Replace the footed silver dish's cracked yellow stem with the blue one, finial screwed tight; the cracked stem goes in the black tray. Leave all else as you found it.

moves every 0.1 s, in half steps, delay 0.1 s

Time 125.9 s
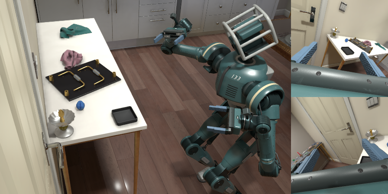C536 R530666594444506417420524555110e545721686 L575703494403507522521487597110e657769486

hold
R500496500 L500496500
R500484500e500484500 L500484500e500484500
R500470500e502470501 L500470500e500470503
R502456501e500458500 L500458500e500458500
R500448500e496450495 L500448500e497450490
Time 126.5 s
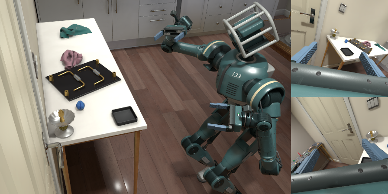C536 R530660595444506417420523555110e545715686 L575697494403507522521487597110e657763486

R500448500e496450495 L500448500e497450490
R500456500e498456499 L500456500e500456497
R500460500e500460500 L500460500e502460501
R500462500e502460501 L500462500e500460503
R500460500e500460500 L500460500e500460500
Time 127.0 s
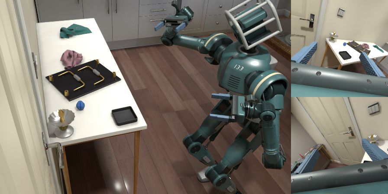C536 R530648595445507417420524555110e545703685 L575685494403507522521487597110e657751484

R500462500e500462500 L500462500e499462502
R500460500e500460500 L500460500e500460500
R500462500e502460501 L500460500e502460501
R500466500e502464504 L500464500e503464507
R500476500e505472506 L500476500e505474513
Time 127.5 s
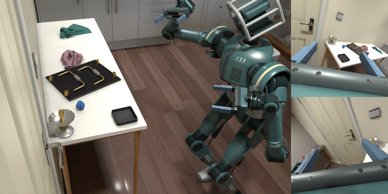C536 R530638595445507417420523555110e545692685 L575674494403507522521487597110e657740485

hold
hold
hold
hold
hold
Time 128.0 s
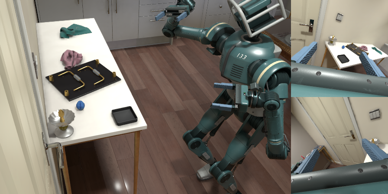C536 R530636595444507417420524555110e545691686 L575673494403507522521487597110e657739486

hold
B502498502
B506494504
B510489507
B514484509
B518481512
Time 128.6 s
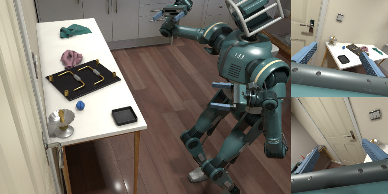C536 R525636595446507416419523554110e539691686 L572673495402507520519487597110e654739489

B522478514
B525474516
B527471518
B530469520
B532467522
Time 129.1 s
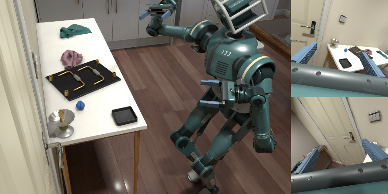C536 R507636595451506413416523549110e515691687 L560673499401507514513487598110e642739497

B534465523
B535463524
B536462524
B536462524
B536463524
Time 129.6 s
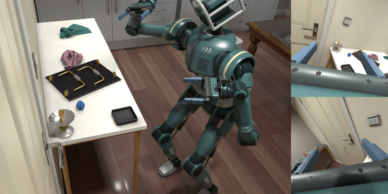C536 R481636592459507409412524541110e481691685 L543673501400507505504487599110e625739507

B536463524
B535464523
B533466522
B531468521
B528470519
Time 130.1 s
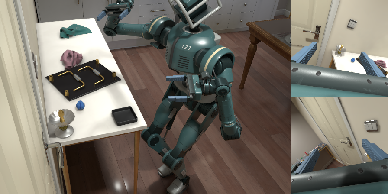C536 R458636588467507406409524533110e450691680 L527673502400507496495487599110e608739515

B526473517
B523476515
B519479513
B515483511
B512487508
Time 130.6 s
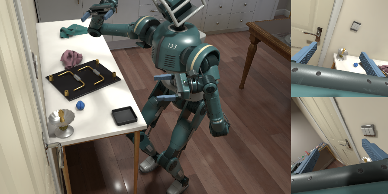C536 R442636584472507404407524528110e430691676 L516673503401507491490487599110e597739520

B508492506
B504496503
hold
hold
hold
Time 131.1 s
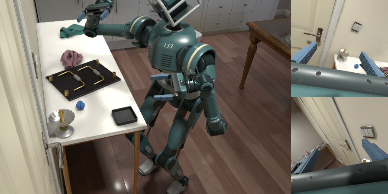C536 R440636583473506404407524527110e426691675 L515673503401507490489487599110e595739521

hold
R498506496501504496460 L493506503
R496512492501510491460 L483512507500502497500
R491524484501518484460 L465522512497502493500
R486536475501526474460 L450534516497504490500
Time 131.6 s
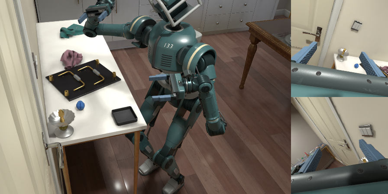C536 R439639582467509406411529534088e425690672 L511676504401509491489488599110e594739521

R480550466504536463460 L431548522498504486500
R478564462504544456467 L414558528497506483500
R475576456505554447500 L404564533495506482500
R474588450506562439500e495466396 L398568534495506482500e440504492
R475594446506566436500e500448412 L397570535497508481500e428506498
